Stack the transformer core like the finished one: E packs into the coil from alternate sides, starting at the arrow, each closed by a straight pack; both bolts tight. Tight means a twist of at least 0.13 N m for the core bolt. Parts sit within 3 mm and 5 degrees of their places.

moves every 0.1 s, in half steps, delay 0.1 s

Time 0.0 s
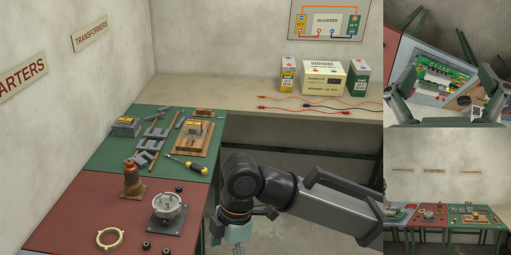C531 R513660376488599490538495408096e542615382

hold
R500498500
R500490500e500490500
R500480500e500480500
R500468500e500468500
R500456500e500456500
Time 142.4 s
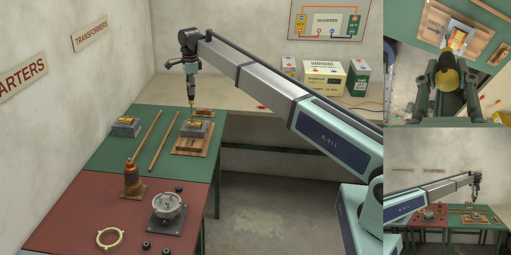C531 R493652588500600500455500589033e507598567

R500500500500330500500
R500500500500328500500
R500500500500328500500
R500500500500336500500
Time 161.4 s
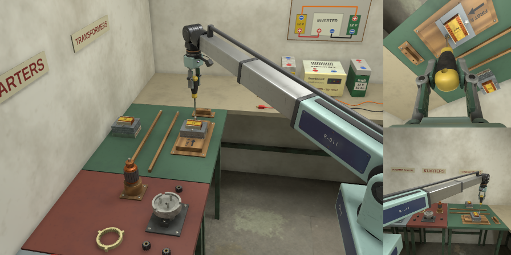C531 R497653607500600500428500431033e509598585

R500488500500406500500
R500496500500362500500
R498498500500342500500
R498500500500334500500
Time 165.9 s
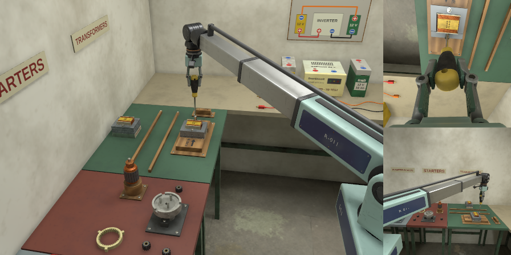C531 R497652607499600500401499517033e510598585

R498510500498660500500
R498510500498662500500
R498510500500662500500
R498510500500662500500
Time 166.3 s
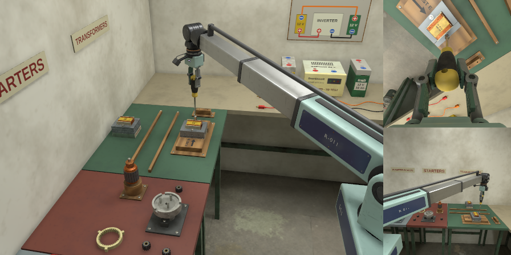C531 R497652607499600500446499584033e510598585

R498510500500662500500
R498510502498662500500
R498510502498662500500
R500510502500662500500
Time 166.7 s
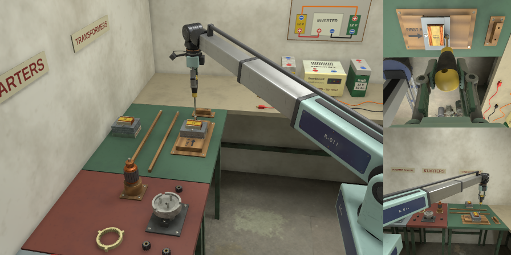C531 R497652606500600501526499596033e509598585

R500510502500662500500
R500510500500662500500
R500510502500662500500
R500510502500662500500
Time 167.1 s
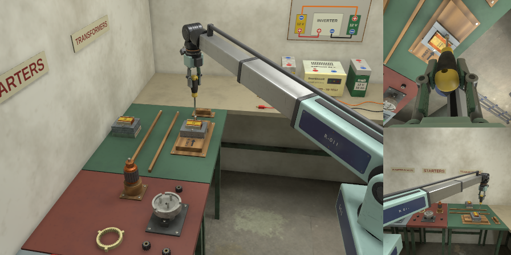C531 R497652607500600500594500535033e509598585

R500510502500662500500
R500510502500662500500
R500510502500662500500
R500510502500662500500
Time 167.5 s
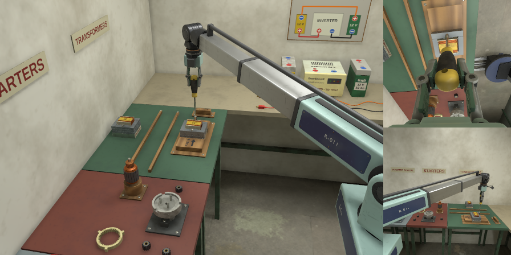C531 R497652607500600500593500464033e509598585

R500510502500662500500
R500510502500662500500
R500510502500662500500
R500510502500660500500
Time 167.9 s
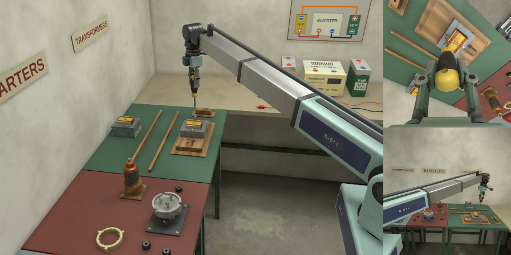C531 R497652607500600500535500406033e509598585

R500510500500660500500
R500510500500662500500
R500508500500654500500
R500502500500610500500
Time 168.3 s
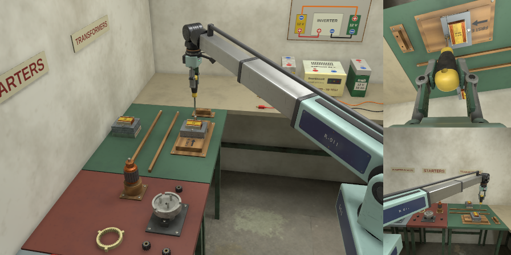C531 R497652607499600500454500411033e509598585

R500496502500552500500
R500494502500472500500
R500494500500406500500
R500496500500362500500
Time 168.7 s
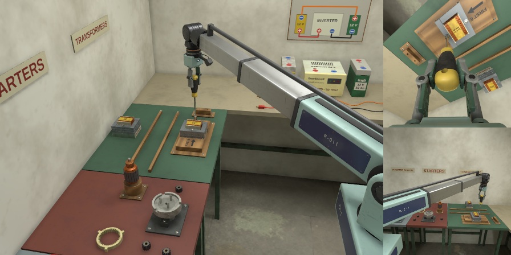C531 R497652607500600500434500425033e510598585

R500498500500340500500
R500500500500334500500
R500500500500330500500
R500500500500330500500
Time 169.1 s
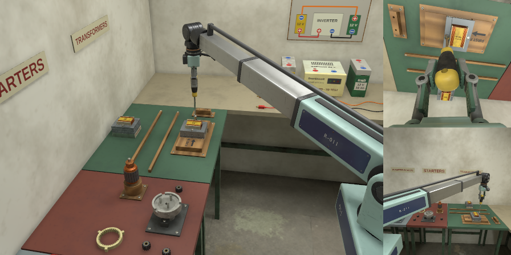C531 R497651607500600500509500400033e509597585

R500500500500330500500
R498500500500330500500
R498500498500328500500
R498500498500328500500
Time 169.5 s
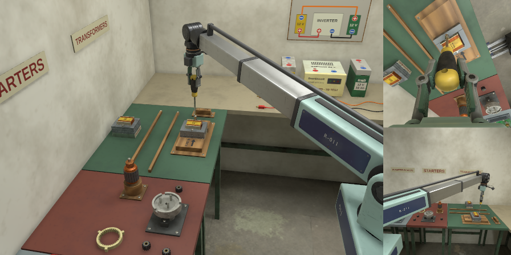C531 R497652607500600500583500444033e509597585

R500500498500328500500
R500498500500330500500
R500498500500330500500
R500498500500330500500
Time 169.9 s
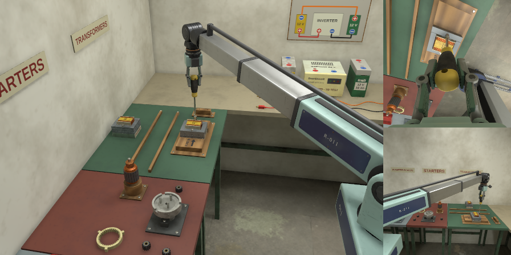C531 R497651607500600500592500540033e509597585

R502500500500328500500
R502500500500328500500
R502500500500328500500
R500500500500328500500
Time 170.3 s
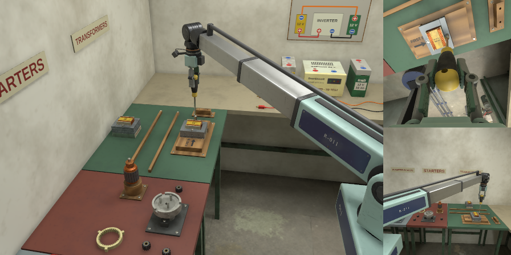C531 R497652607500600500537500593033e509597585

R500500500500328500500
R500500500500328500500
R500500500500330502500
R500500500500330502500
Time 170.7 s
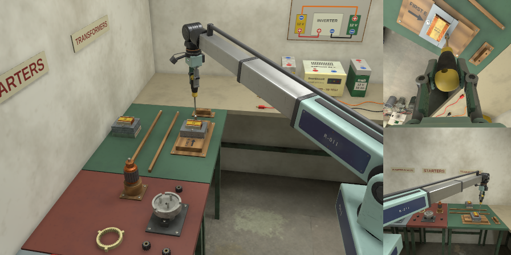C531 R497652607500600500441500581033e509598585

R500500500500330502500
R500500500500328500500
R500500500500336500500
R500498500500378500500
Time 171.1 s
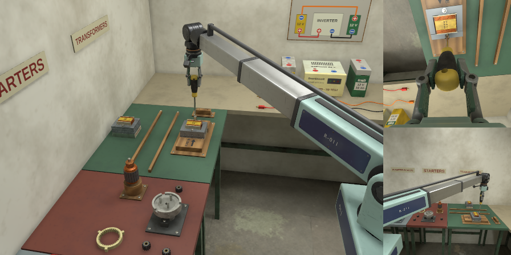C531 R497652607500600500400500505033e509598585

R500498500500428500500
R500498500500468500500
hold
hold
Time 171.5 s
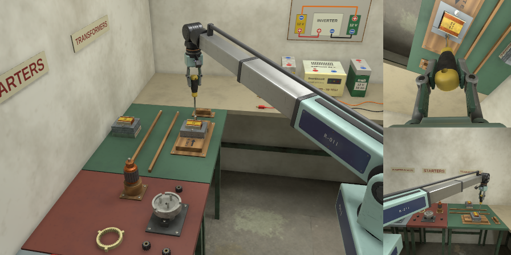C531 R497652607500600500403500474033e509598585

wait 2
R500500500
R500506500
R500510500
R500510500
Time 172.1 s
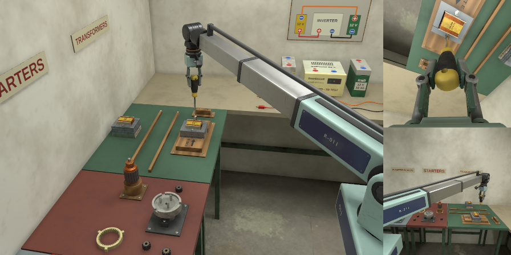C531 R497652607500600500404500473033e509598585

hold
hold
R500510500500546500500
R500510500500592500500
R500510500500634500500
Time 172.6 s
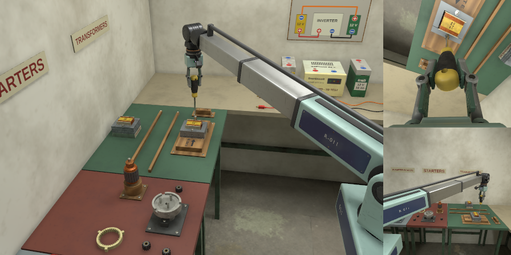C531 R497652607500600500403500476033e509598585

R500510500500652500500
R500510500500658500500
R500510500500660500500
R500510500500660500500
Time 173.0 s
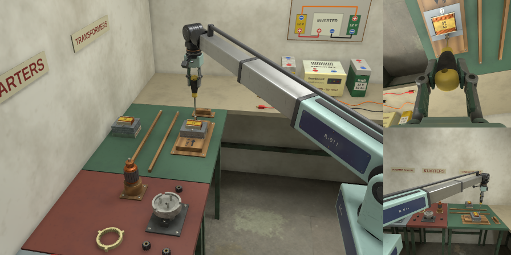C531 R497652607499600500411499546033e510598585

R500510500498662500500
R500510500498662500500
R500510500498662500500
R500510500498662500500
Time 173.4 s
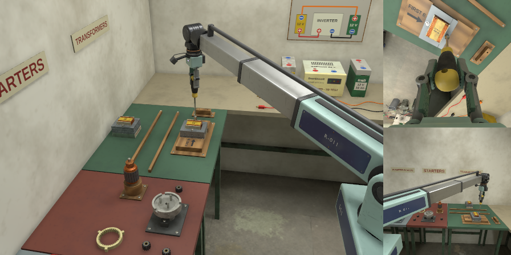C531 R497652607499600501474499597033e510598585

R498510500498662500500
R498510500498662500500
R498510500498662500500
R498510502498662500500
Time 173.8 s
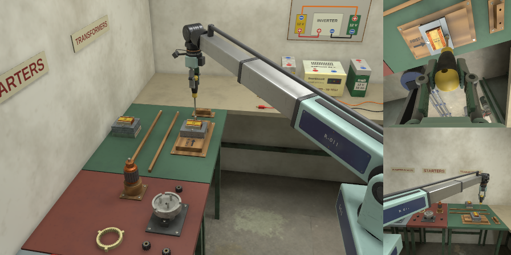C531 R497652606500600501563500578033e510598585

R498510502498662500500
R498510502498662500500
R498510500500662500500
R500510500500662500500
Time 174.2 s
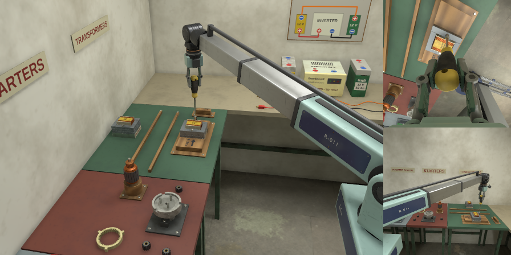C531 R497652607500600500599500515033e509598585

R500510500500662500500
R500510502500662500500
R500510502498662500500
R500510502498662500500
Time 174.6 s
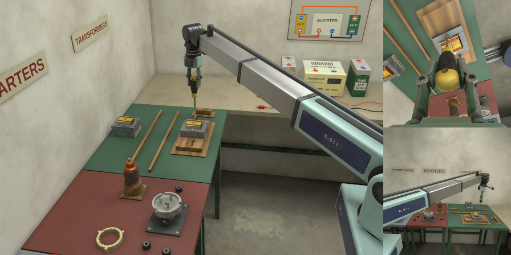C531 R497652606500600500570500429033e509598585

R500510502498662500500
R500510500500662500500
R500510500500662500500
R500510500500662500500
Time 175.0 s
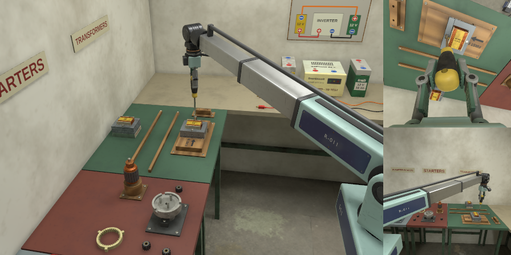C531 R497652607500600500505500400033e509598585

R500510502498652500500
R500504502498608500500
R500496502498550500500
R500496500500472500500
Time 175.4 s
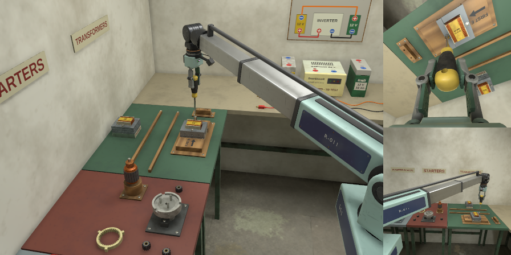C531 R497652607499600500433500426033e510598585

R500496500500408500500
R500496498500362500500
R498496500500342500500
R498498500500334500500
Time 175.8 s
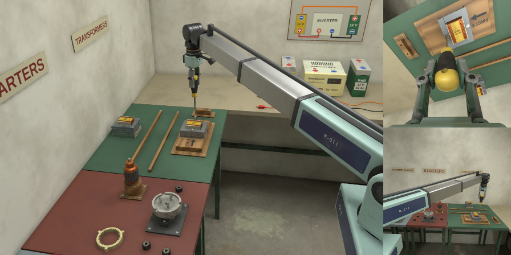C531 R497652607500600500456500410033e510598585

R498498500500330500500
R500500498500330500500
R500500498500328500500
R500500498500330500500
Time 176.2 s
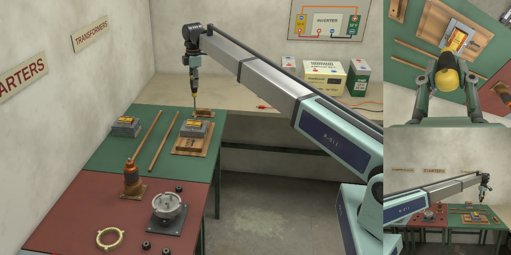C531 R497652607500600500541500409033e509598585

R500500500500328500500
R500500500500330500500
R502500500500328500500
R502500500500328500500
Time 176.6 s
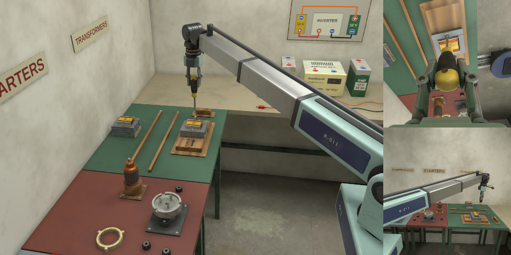C531 R497652607500600500597500475033e509598585

R502500500500328500500
R500500500500330500500
R500500500500330500500
R500500500500330500500
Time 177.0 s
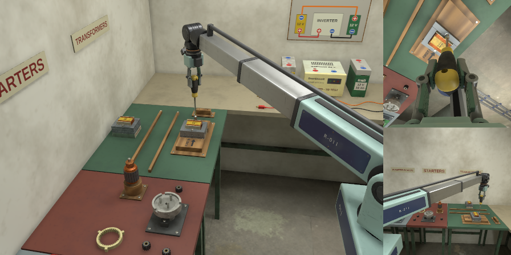C531 R497652607500600500573500568033e509598585

R500500500500328500500
R500500500500328500500
R500500500500328500500
R500500500500328500500
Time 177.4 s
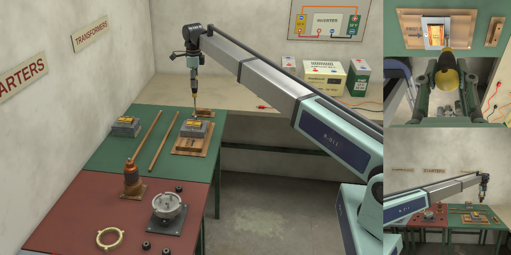C531 R497652607500600500504500600033e509598585

R500498500500328500500
R500498500500330500500
R500498500500330500500
R500500500500330500500
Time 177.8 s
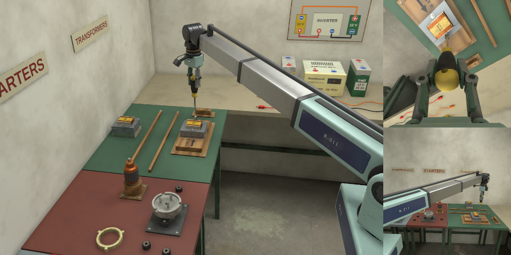C531 R497652607500600500418500557033e509598585

R500500500500336500500
R500500500500378500500
R500500500500426500500
hold
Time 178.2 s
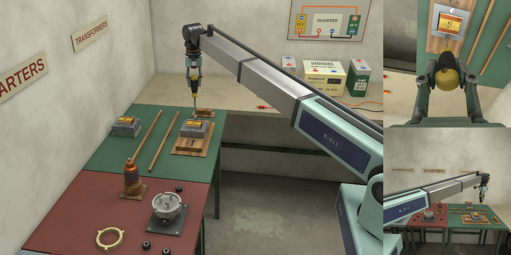C531 R497652607500600500401500487033e509598585

hold
hold
hold
R500498500
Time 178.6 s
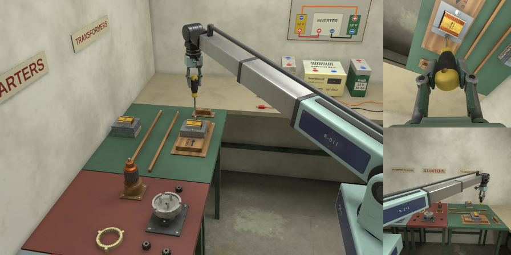C531 R497652607500600500404500473033e509598585

hold
R500502500
R500508500
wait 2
R500510500500546500500
R500512500500592500500
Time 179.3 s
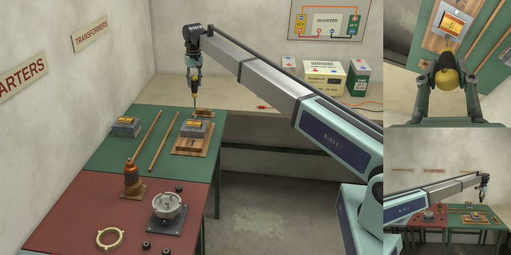C531 R497652607500600500403500476033e509598585

R500512500500634500500
R500512502498652500500
R500512502498658500500
R500512502498660500500
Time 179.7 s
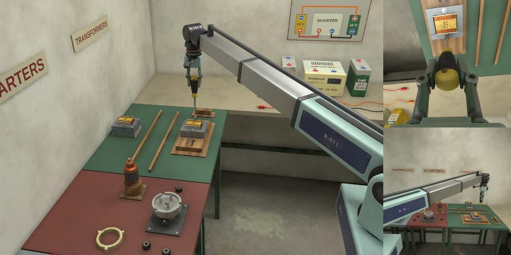C531 R497652607499600500407499536033e510598585

R500512500500662500500
R500512500500662500500
R500512500500662500500
R500512502500662500500
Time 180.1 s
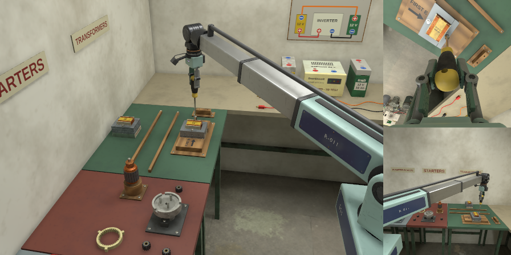C531 R497652606499600501474499597033e510598585

R498512502498662500500
R498512502498662500500
R498512502500662500500
R500512502500662500500
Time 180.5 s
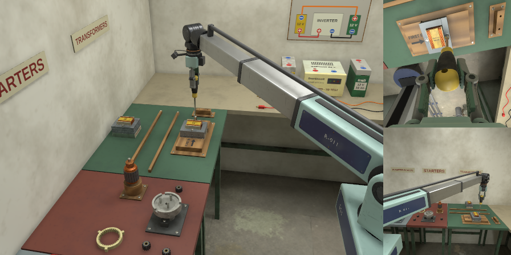C531 R497652607500600500546500589033e510598585

R500512502500662500500
R500512502500662500500
R500512502500662500500
R500512502500662498500
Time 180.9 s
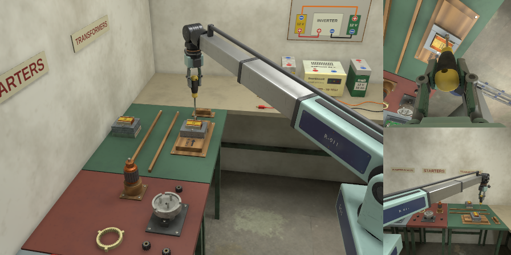C531 R497652607500600500597500526033e509598585

R500512502500662498500
R500512502500662498500
R500512502500662500500
R500512500500662500500
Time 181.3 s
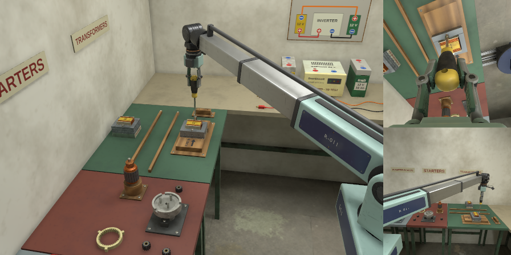C531 R497652607500600500584500445033e509598585

R500512500500662500500
R500512500500662500500
R500512502498662500500
R500512502498662500500
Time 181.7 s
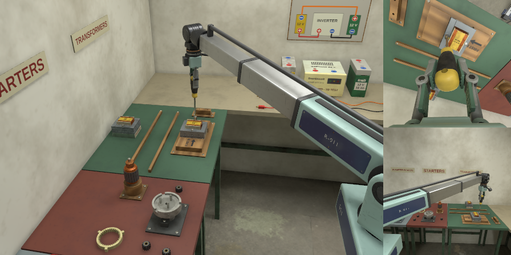C531 R497652607500600500515500401033e509599585

R500512502498662500500
R500510500500652498500
R500504500500610498500
R500498500500552498500
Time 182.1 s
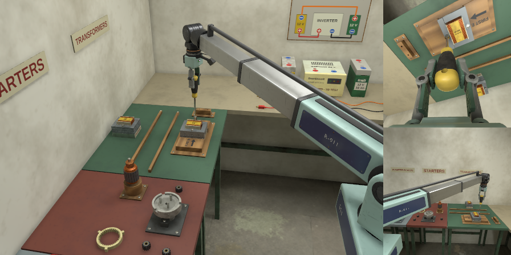C531 R497652607500600500438500421033e510599585

R500496500500472500500
R500496500500406500500
R500496500500362500500
R500498500500342500500
